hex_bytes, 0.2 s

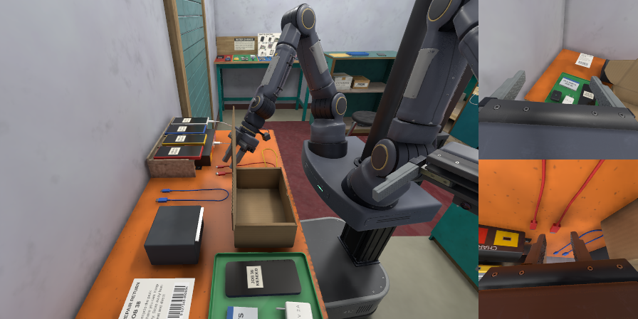R -40 441 650, -52 79 -33, 53 0 -85, 41. L 223 210 180, -86 33 -38, -38 5 92, 110. Base. Camera 487, -1 55 83, 100 1 0

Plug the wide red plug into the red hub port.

7FA806925800800800A0B7FF7FE807800800800000800800800
